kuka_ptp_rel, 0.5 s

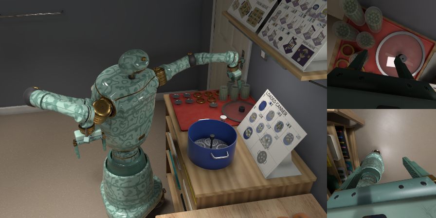R joints 66 136 -38 141 -87 102 -168, 229 -419 196, 0 0 -100, -48 -88 0, 110. L joints 118 87 -89 89 115 -120 96, 454 629 162, 15 28 -95, 83 -55 -3, 73. Torso joints 230. Base. Camera 1132 -1045 1100, -51 66 -54, 80 60 -1

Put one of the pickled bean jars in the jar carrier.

L: PTP_REL {A1 -4.19, A2 -0.91, A3 3.01, A4 -25.08, A5 -13.44, A6 14.09, A7 -17.98}
